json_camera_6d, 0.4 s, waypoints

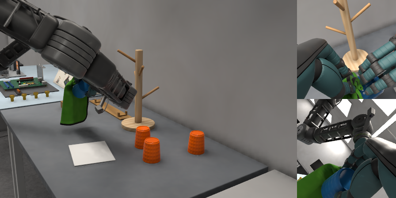R -242 -46 1146, -48 24 84, -53 -84 -6, 42, tips 16 16 124, 22 73 126, 3 73 126, -13 63 121. L -256 -84 1182, 16 99 -2, -86 13 -50, 2, tips 16 -33 125, 22 -51 126, 4 -49 126, -12 -47 122. Base. Camera 1262, 2 -96 -27
{"right": {"position": [-0.242, -0.046, 1.146], "rotation": [-0.696, 0.478, -0.536, -0.532, -0.845, -0.063], "gripper": 0.042, "thumb": [0.016, 0.016, 0.124], "index": [0.022, 0.073, 0.126], "middle": [0.003, 0.073, 0.126], "ring": [-0.013, 0.063, 0.121]}, "left": {"position": [-0.256, -0.084, 1.182], "rotation": [0.492, -0.097, -0.865, -0.855, 0.129, -0.502], "gripper": 0.002, "thumb": [0.016, -0.033, 0.125], "index": [0.022, -0.051, 0.126], "middle": [0.004, -0.049, 0.126], "ring": [-0.012, -0.047, 0.122]}, "base": [0.000, 0.000, 0.000]}

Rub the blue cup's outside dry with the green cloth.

{"right": {"position": [-0.234, -0.047, 1.134], "rotation": [-0.441, 0.762, -0.474, -0.757, -0.599, -0.259], "gripper": 0.027, "thumb": [0.017, 0.044, 0.117], "index": [0.021, 0.056, 0.122], "middle": [0.005, 0.063, 0.122], "ring": [-0.012, 0.062, 0.121]}, "left": {"position": [-0.256, -0.083, 1.182], "rotation": [0.492, -0.099, -0.865, -0.855, 0.130, -0.501], "gripper": 0.000, "thumb": [0.021, -0.079, 0.099], "index": [0.017, -0.022, 0.110], "middle": [0.005, -0.034, 0.117], "ring": [-0.012, -0.047, 0.122]}, "base": [0.000, 0.000, 0.000]}
